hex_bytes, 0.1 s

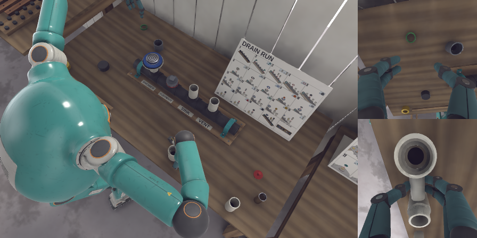R 25 1059 336, 0 100 1, 67 -1 74, 23, tips 0 -20 144, 12 20 146, -12 20 146. L -215 937 1107, 1 100 0, 64 -1 -77, 69, tips 0 44 145, 12 -43 146, -12 -42 146. Base. Camera 1101, 0 89 45, 100 -1 0

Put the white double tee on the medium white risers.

800800800800800800F028008008008007F47FB8007EB7F5800800800800800800728800800800800800800800800800800800800
